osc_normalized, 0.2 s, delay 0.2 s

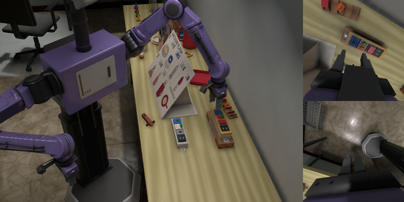R 359 -320 142, 0 -1 -100, -100 0 0, 13. L 466 443 154, 2 6 -100, 93 -36 0, 49. Base. Camera 1088 -559 1185, -55 50 -67, 68 74 0

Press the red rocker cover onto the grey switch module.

[0.000, 0.000, 0.000, 0.000, 0.000, 0.000, 0.73, -0.017, 0.133, 0.015, 0.005, 0.014, -0.242, -0.04, 0.000, 0.000, 0.000]
